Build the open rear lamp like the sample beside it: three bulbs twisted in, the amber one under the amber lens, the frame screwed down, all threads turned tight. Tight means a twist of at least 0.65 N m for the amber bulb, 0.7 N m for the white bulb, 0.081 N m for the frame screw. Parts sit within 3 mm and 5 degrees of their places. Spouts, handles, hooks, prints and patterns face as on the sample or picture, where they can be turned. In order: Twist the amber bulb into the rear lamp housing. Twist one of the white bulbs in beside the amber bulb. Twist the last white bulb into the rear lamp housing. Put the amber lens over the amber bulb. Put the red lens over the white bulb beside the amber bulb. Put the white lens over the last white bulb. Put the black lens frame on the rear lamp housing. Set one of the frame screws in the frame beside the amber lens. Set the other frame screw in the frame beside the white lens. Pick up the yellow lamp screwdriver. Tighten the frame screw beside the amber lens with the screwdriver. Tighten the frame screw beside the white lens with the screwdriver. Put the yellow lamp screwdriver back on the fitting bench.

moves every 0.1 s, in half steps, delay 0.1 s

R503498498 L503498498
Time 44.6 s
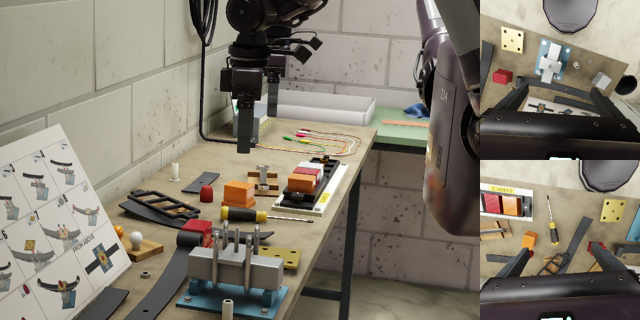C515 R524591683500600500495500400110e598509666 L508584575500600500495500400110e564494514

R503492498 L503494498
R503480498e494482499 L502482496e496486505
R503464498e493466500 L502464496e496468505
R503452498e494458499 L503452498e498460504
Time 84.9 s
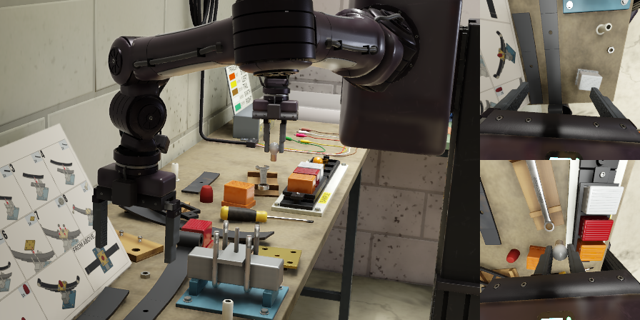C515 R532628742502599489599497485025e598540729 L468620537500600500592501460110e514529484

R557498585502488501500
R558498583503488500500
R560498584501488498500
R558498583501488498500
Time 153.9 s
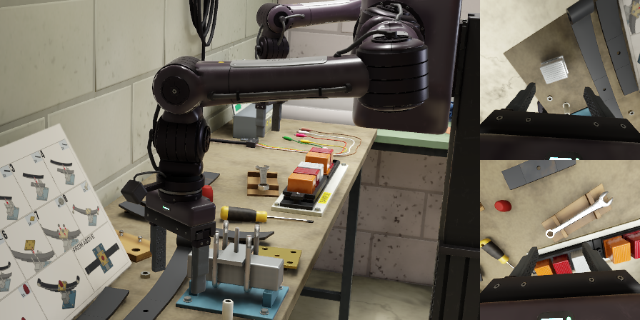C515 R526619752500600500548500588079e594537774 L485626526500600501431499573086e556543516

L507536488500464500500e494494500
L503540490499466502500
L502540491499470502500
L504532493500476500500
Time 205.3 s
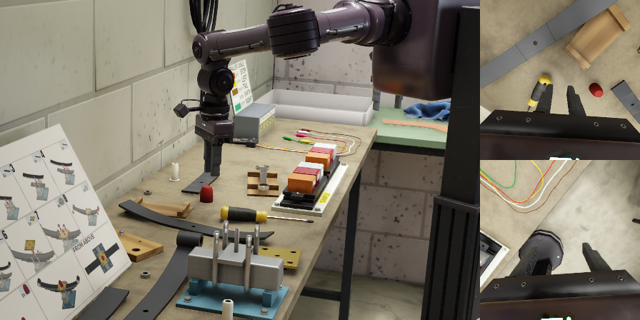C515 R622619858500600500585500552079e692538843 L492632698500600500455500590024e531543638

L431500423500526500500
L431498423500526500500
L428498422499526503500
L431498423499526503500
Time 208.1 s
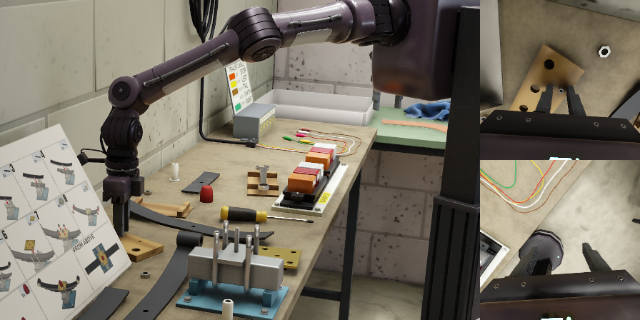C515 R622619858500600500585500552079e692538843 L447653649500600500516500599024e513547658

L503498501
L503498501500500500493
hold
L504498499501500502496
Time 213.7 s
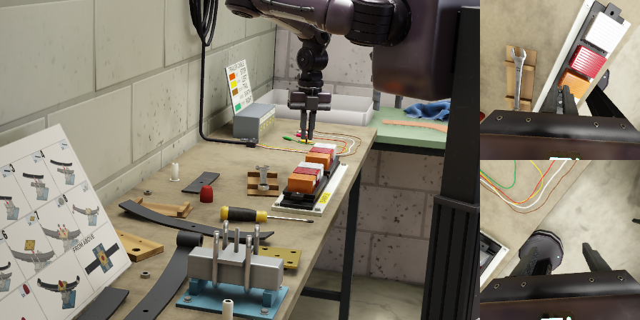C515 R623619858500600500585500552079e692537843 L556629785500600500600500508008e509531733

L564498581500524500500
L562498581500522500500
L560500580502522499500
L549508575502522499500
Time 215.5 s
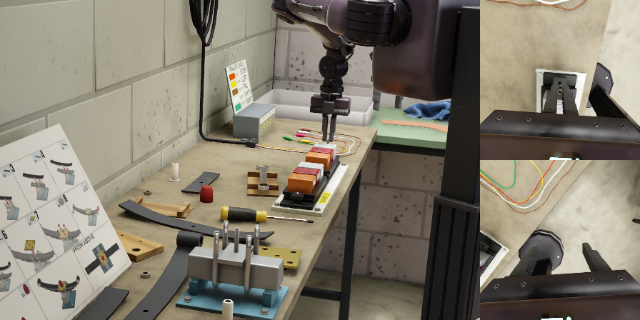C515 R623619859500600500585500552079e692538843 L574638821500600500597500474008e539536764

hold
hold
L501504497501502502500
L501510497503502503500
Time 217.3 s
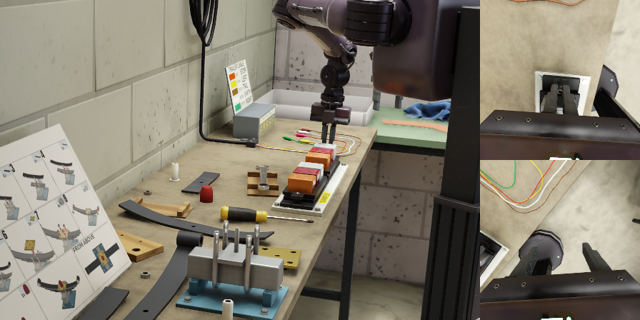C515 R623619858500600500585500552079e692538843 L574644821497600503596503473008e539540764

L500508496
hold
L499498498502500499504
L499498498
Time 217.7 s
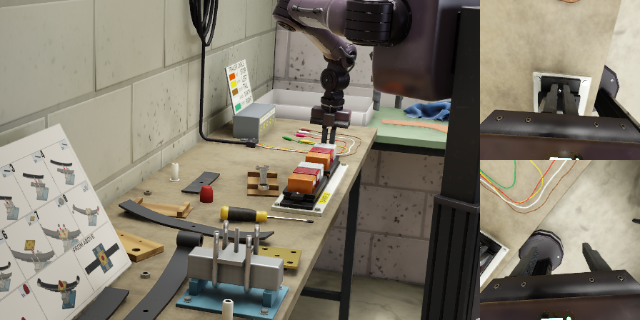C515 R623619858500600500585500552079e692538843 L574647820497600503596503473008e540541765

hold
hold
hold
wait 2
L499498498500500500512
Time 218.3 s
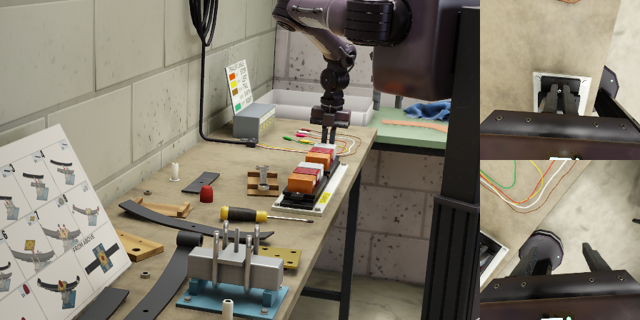C515 R623619858500600500585500552079e692538843 L574647820498600503596503473008e539541764

hold
hold
hold
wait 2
L501488497
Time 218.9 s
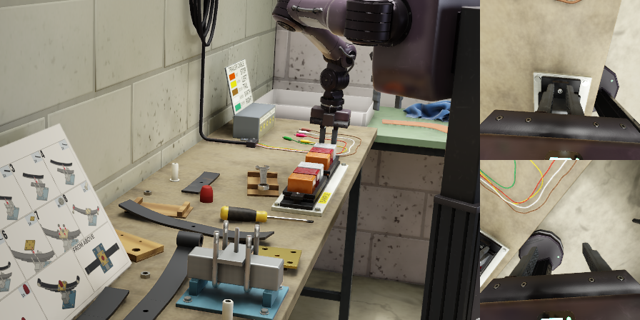C515 R623619858500600500585500552079e692538843 L574647821498600503596503473020e539541764

L501478497
L502464495
L507452489500498500500
L509450479500490500500
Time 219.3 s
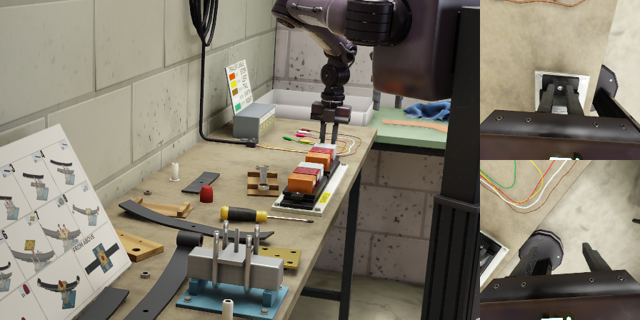C515 R623619859500600500585500552079e692538843 L574642821498600503596503473020e539538764

L512454468500484500500
L502464452499478498500
L487472441499472496500
L464476439497468497500e451480461
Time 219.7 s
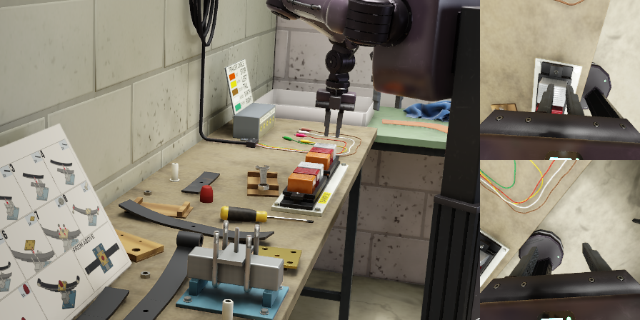C515 R623619859500600500585500552079e692538843 L576633814498600503599503484020e533533760

L448478440497466499500e454474457
L444482453497470499500e456484457
L446486469497476497500e462496461
L458492484499484498500e478496474
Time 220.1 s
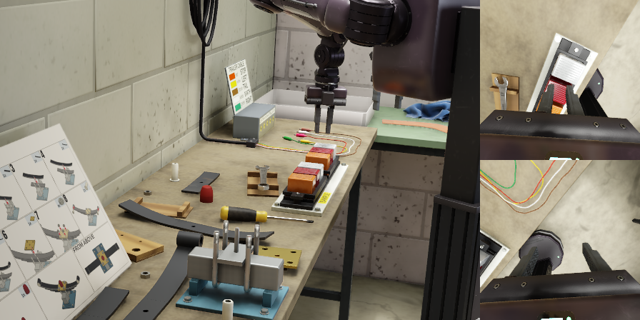C515 R622619858500600500585500552079e692537843 L566628802499600501600501509020e522529750

L471496492500492500500e488498485
L486498497
hold
L501498497500500500500
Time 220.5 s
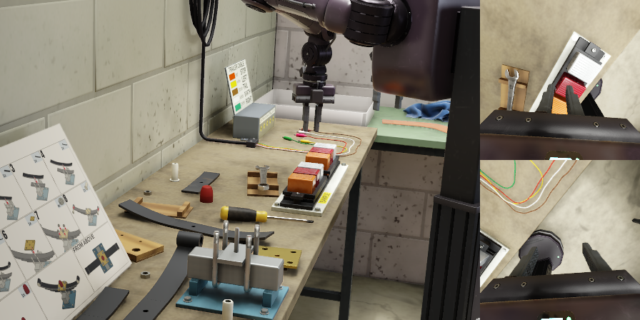C515 R623619859500600500585500552079e692538843 L559627801500600500599500517020e518529746

hold
B500500501
B500500509
B500500524
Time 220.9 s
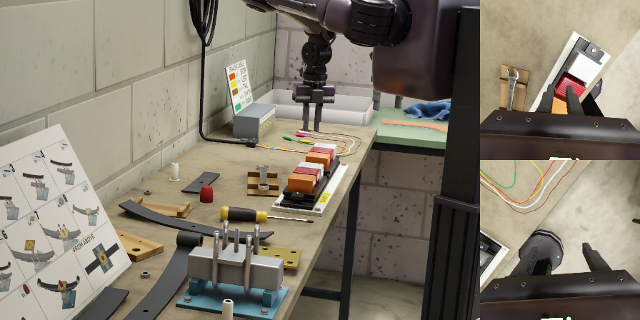C515 R622619858500600500585500553079e692538843 L559627800500600500599500517020e518529746

B499500541
B499500554
B499500562
B499500565
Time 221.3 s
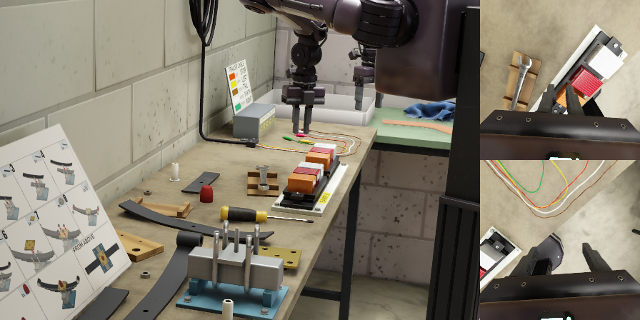C515 R605619856500600500577500564079e678538850 L549627790500600500595500530020e517529733

B499500562
B499499554
B499499542
B499500526
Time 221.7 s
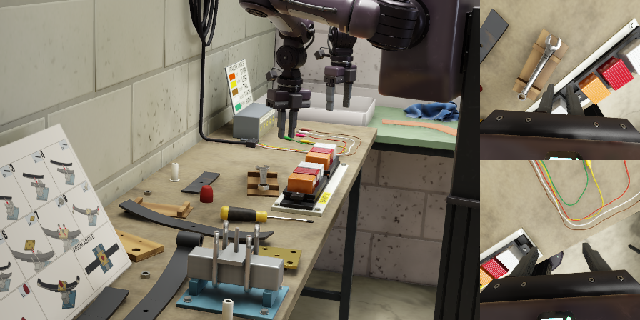C515 R582619850501600500564500577079e655538857 L539627775500600500588500547020e518529712

B500500510
hold
hold
hold
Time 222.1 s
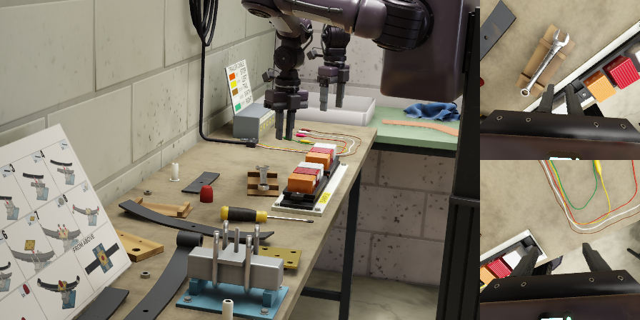C515 R578619848500600500562500578079e649538858 L538627772500600500587500550020e519529707

hold
hold
E492500
E474500
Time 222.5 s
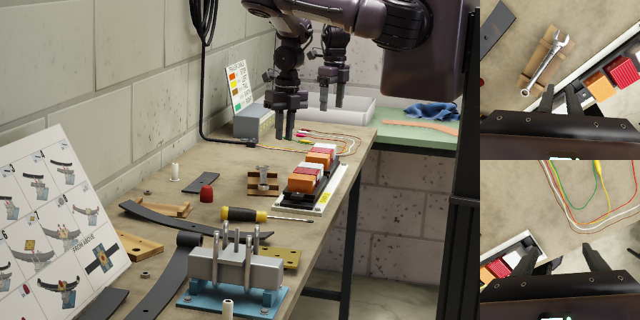C515 R578619848500600500562500578079e649538858 L538627772500600500587500549020e519529707

E457500
E456500
hold
hold
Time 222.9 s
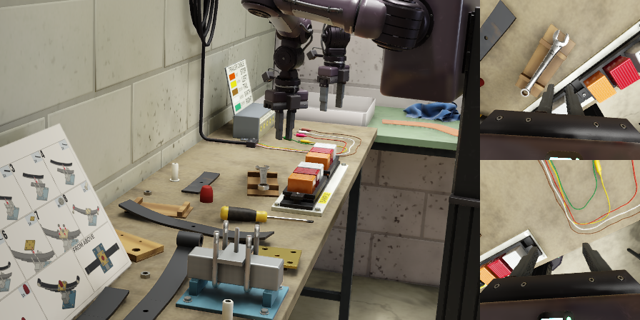C515 R578619848500600500562500578079e649538858 L538627772500600500587500550020e519529707

hold
hold
R502498498
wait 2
L498500488500496500538
L495504474500492500500
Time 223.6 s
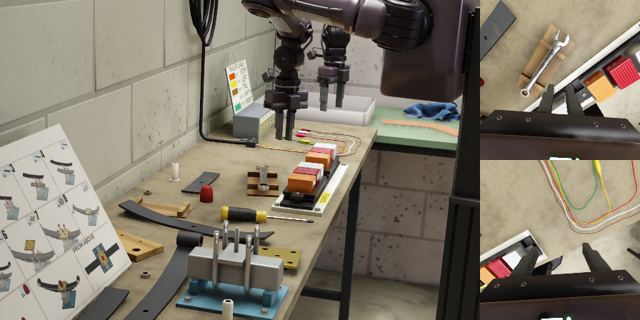C515 R578619848500600500562500578079e649538858 L538627772500600500587500550020e519529707

L488508451500484500500
L483510432500476500500
L475510415500472500500
L473510405500468500500
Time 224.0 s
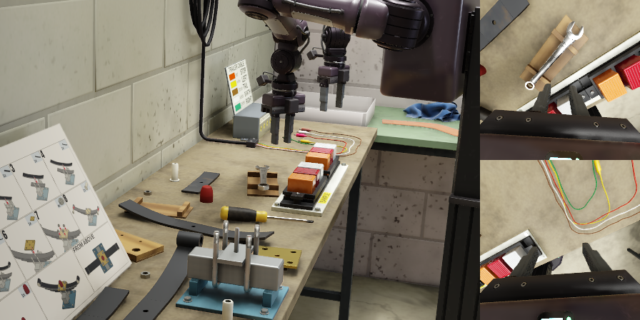C515 R578619848500600500562500578079e649538858 L535628763500600500580500560039e516530698

L472510401500466500500
L472510401500466500500e500500406
L473508403500466500500e507500403
L473506403500466500500e515506401
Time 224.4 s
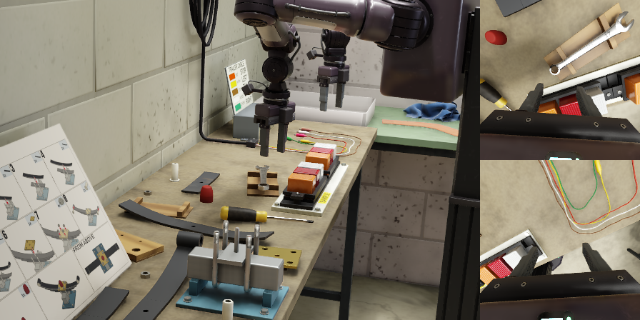C515 R578619848500600500562500578079e649537858 L529631742500600500563500578058e515531676

L472504401500466500500e523508402
L470500402500466500500
L470502402500466500500
L471504404500466500500
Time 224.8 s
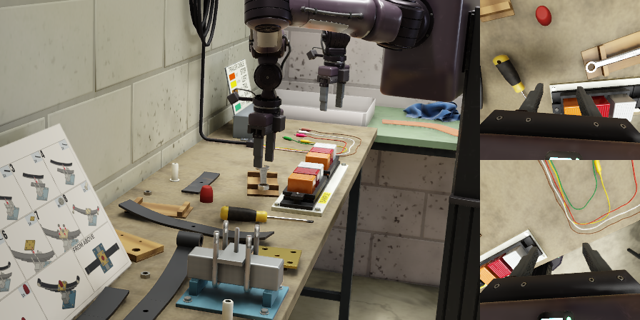C515 R578619848500600500562500578079e649537858 L522632721500600500540500592058e520532653

L474510407500468500500
L477520415498468500500
L480534429498470500500
L485540444500474500500
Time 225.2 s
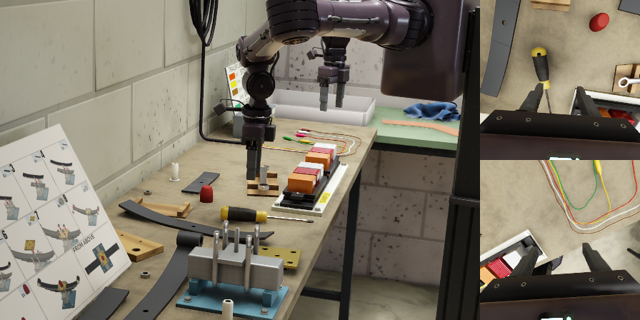C515 R578619848500600500562500578079e649537858 L516634700500600500515500599058e531536634

L488532462500482500500
L496520478500488500500
L500510492
L501502496
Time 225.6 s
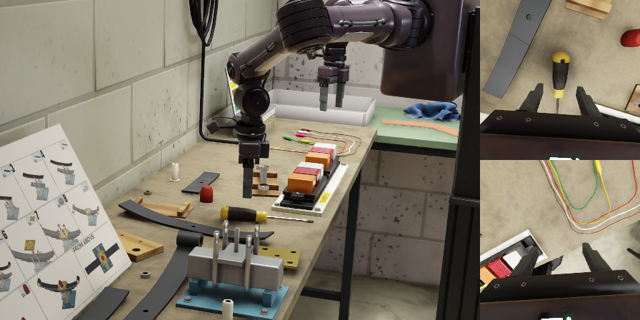C515 R578619848500600500562500578079e649537858 L513642692500600501500499600058e535539629

hold
hold
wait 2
L502498502
L503498504
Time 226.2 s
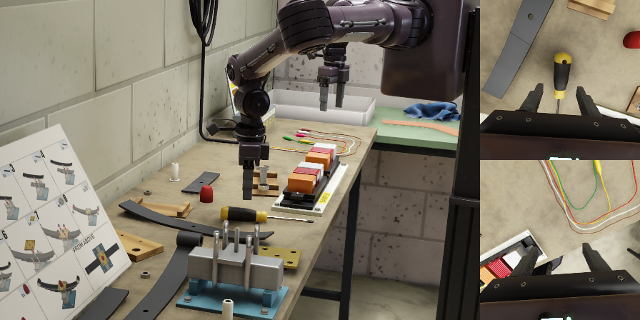C515 R578619848500600500562500578079e649537858 L513642691500600500500500600058e536539629

hold
L502500500
hold
hold
L502512500
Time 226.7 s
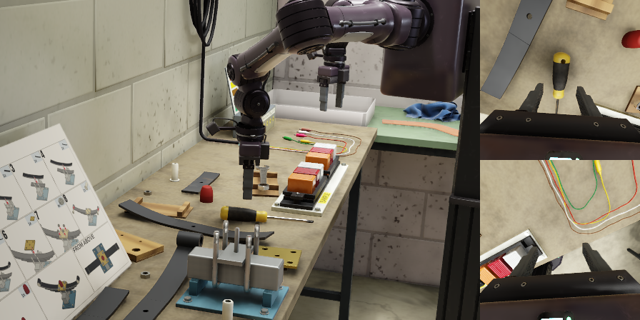C515 R578619848500600500562500578079e649537858 L513642692500600500500500600058e535539629

L502526500
L502540498
L504548499
L504546499e489524516
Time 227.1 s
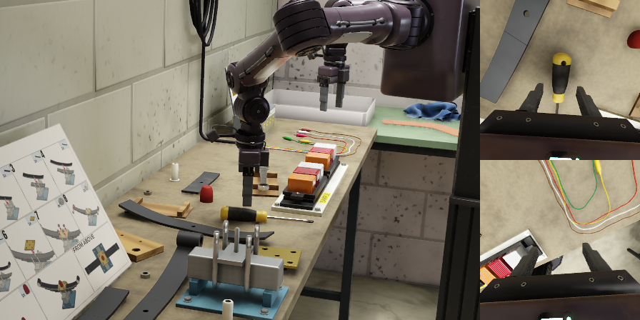C515 R578619848500600500562500578079e649537858 L513648692500600500500500600058e534540631

L502538500
L502524500500500502500
L502512498
hold
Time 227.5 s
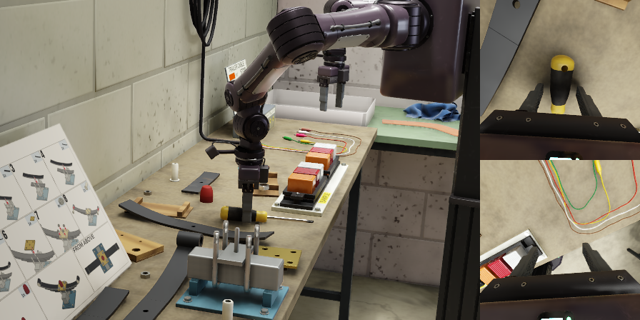C515 R578619848500600500562500578079e649538858 L514656692500600500500500600058e532544633

hold
L502500500500500500493
hold
hold
hold
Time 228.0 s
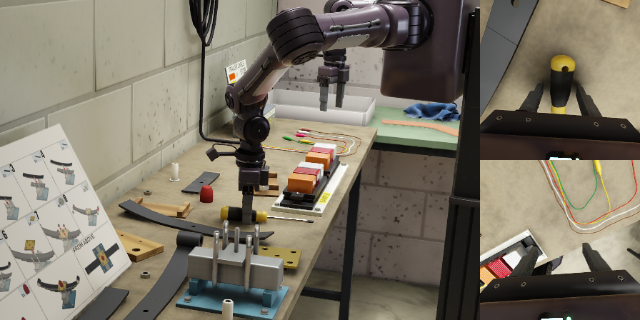C515 R578619848500600500562500578079e649538858 L514657692500600500500500600058e532544634

L502498500500500500493
hold
L500498500500500500493
hold
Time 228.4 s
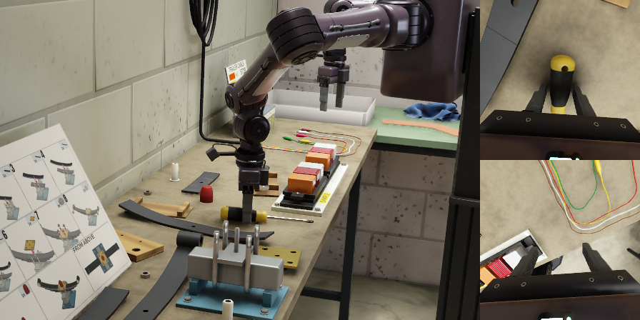C515 R578619848500600500562500578079e649538858 L514657692500600500500500600046e532544634

L502498498500500500493
hold
L502500500500500500493
hold
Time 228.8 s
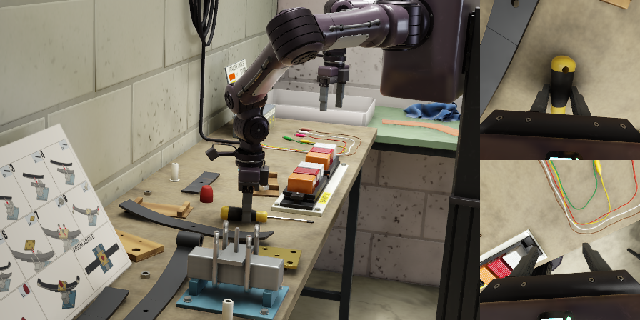C515 R578619848500600500562500578079e649538858 L514657692500600500500500600035e532544634

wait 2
L502492500
L502482500
L502462500502504500500
L502444502504508499500
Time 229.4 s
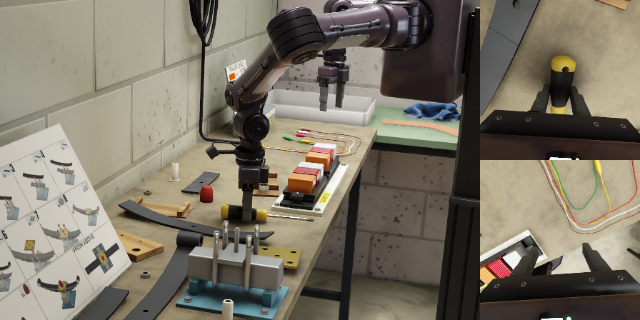C515 R578619848500600500562500578079e649538858 L514655692500600500500500600035e532544633

L504424507505516497500
L504410511507522496500
L505406517509528496500
L505412524513534495500
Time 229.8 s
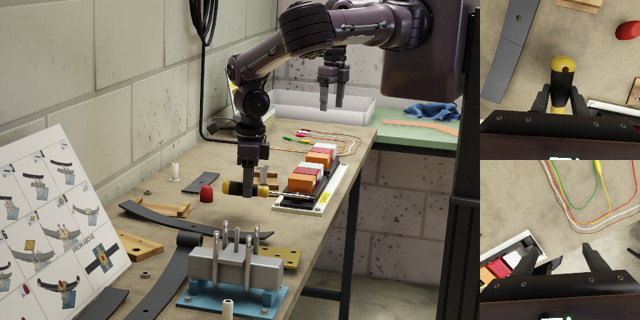C515 R578619848500600500562500578079e649538858 L514639693501600504511496599035e537540627

L504430532514536497500
L504452540514534497500
L506474552514534499500
L507490558516534499500e476488523
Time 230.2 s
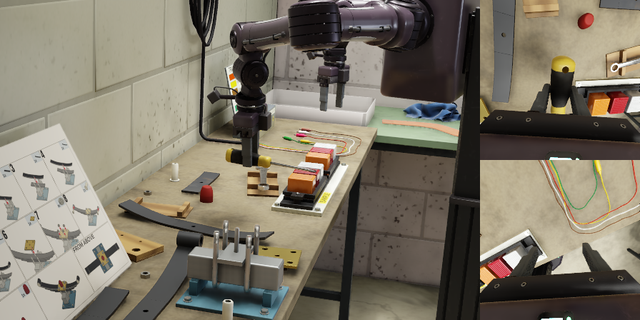C515 R578619848500600500562500578079e649538858 L515624700506599513536486592035e539538626

L508498560516534499500
L506498560515534501500
L507498558517532503500
L507496558517532505500
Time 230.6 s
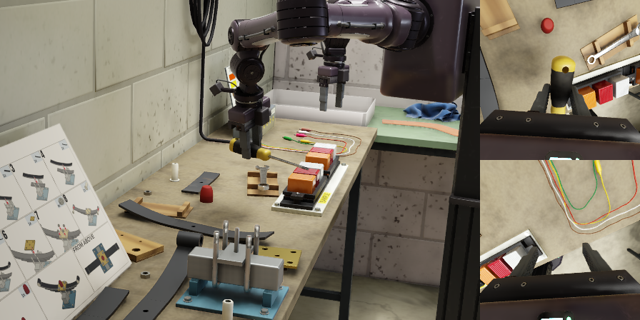C515 R578619848500600500562500578079e649538858 L516623714511597522559476577035e533536632

L509496557517532505500
R502498498500500500479 L508496560517532505500
R494494491498500500500 L506496560517532505500
R486488480494498503500 L507492558517532505500
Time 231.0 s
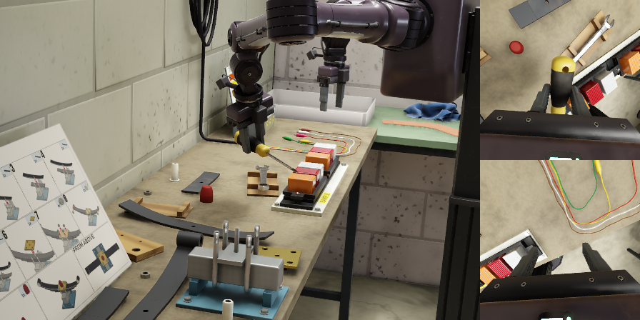C515 R578619848500600500562500578079e649538858 L517623727514594532577469556035e529536637

R470478461489496506500e478488500 L507486556520532506500e481492530
R456468443483494509500e467476500 L507480554520532508500
R446460431480492510500e462472501 L506474552520530508500
R440456422478492512500e462480501 L506472550520530508500
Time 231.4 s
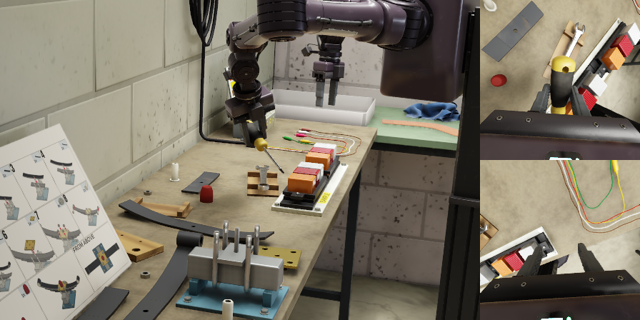C515 R571615840496600492560509580058e645535858 L518620740519590540590468530035e525535643

R435454419476492515500e461484499 L506470552520530510500
R435454419476492515500 L506470552520530510500
R436454421476492513500 L506470552520528510500
R436454421476492515500 L508470551521528512500
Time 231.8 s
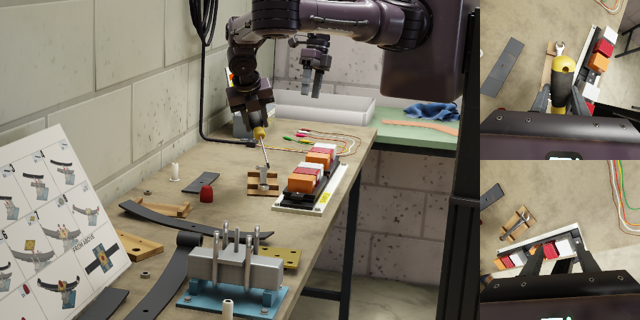C515 R557605823488596475553528580058e637531858 L519614752523584549596472504035e522534648

R436454421476494515500 L506470552521528512500
R437452421476494515500 L506468552521528512500
R436452421477492517500 L506468552521526514500
R438452423479492516500 L506468552521524514500
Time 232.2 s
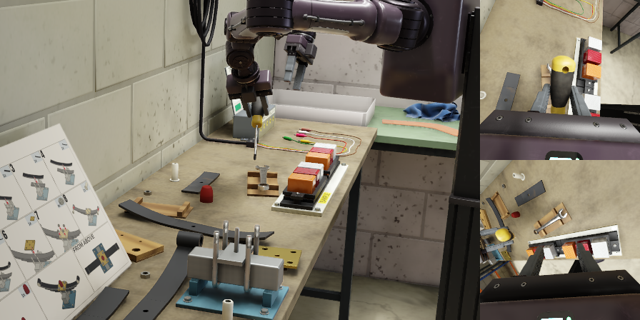C515 R542595806480588457544547576058e628530858 L520608764527578556596482479035e520534653

R445456429481494516500 L507470547521522514500
R453462440482496514500 L506474542519520513500
R467472458487498509500 L504480532512514508500
R480482473493498505500 L504486520507508505500
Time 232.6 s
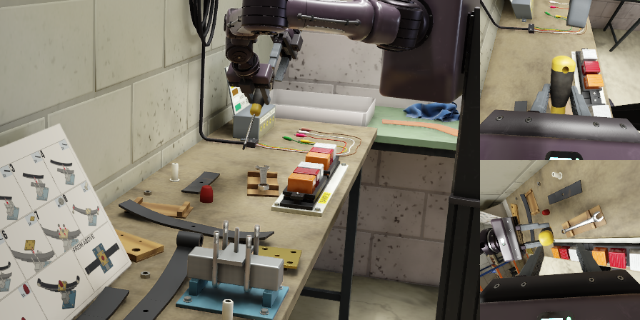C515 R529586791473578444534562570058e620531856 L521602775529572563592497461035e518534658

R493492487497498505500 L504492509
R499498496498500502500
hold
hold
